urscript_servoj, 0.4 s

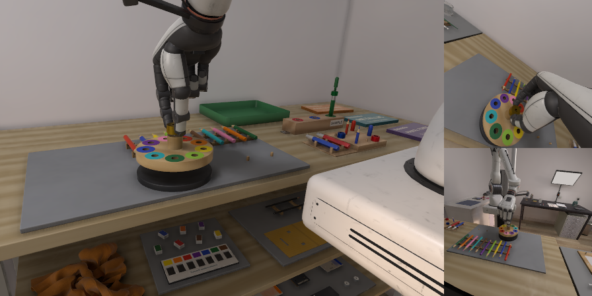R joints -43 1 136 -72 37 91, 460 248 119, 2 -1 -100, 99 -10 2, 10, tips 17 44 177, 26 87 179, 9 63 99, -14 59 88, -30 58 80. Torso joints 506. Base. Camera -51 464 273, 79 -50 -35, -52 -85 4
servoj([-0.7497, 0.0162, 2.3692, -1.2531, 0.6471, 1.5810])
rq_move(236)
set_thumb([0.017, 0.044, 0.177])
set_index([0.026, 0.087, 0.179])
set_middle([0.009, 0.063, 0.099])
set_ring([-0.014, 0.059, 0.088])
set_little([-0.030, 0.058, 0.080])
set_torso([0.506])
set_base([0.000, 0.000, 0.0000])

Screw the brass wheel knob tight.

servoj([-0.7502, 0.0163, 2.3684, -1.2508, 0.6483, 1.5787])
rq_move(229)
set_thumb([0.025, 0.040, 0.177])
set_index([0.021, 0.092, 0.179])
set_base([0.000, 0.000, -0.0001])
